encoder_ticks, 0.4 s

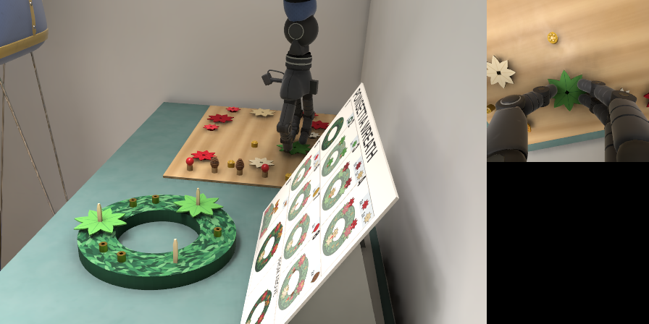R joints 94 14 -114 84 -67 6 92, 819 13 32, 0 0 -100, 36 93 0, 37, tips 0 -31 176, 15 26 177, -15 31 178. Torso joints 764. Base. Camera 798 -1172 476, -7 92 -40, 99 10 3
3119,2203,747,3006,1284,2115,3094,37,0,-31,176,15,26,177,-15,31,178,764,0,0,2048

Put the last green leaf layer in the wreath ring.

3123,2205,751,3010,1279,2118,3095,22,0,-24,174,15,23,176,-15,23,176,764,0,0,2048
